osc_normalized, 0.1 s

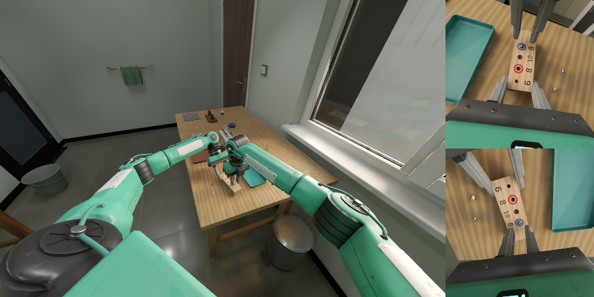R 573 247 58, -1 0 -100, 85 -52 0, 20. L 607 326 21, -30 -60 -75, -89 45 -1, 45. Camera 131 49 598, 69 42 -59, 52 -86 0

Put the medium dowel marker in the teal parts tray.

[0.000, 0.000, -0.009, 0.000, 0.000, 0.000, 0.63, -0.003, -0.016, -0.006, 0.000, 0.000, 0.000, 0.37]
